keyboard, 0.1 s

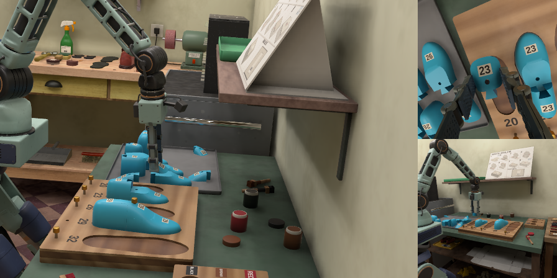R -111 455 1420, 8 99 11, -8 12 -99, 43. Base. Camera 573, 2 26 97, 100 -8 0

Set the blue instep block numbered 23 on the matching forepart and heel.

> a10 r1 s19 i1 q1 x10
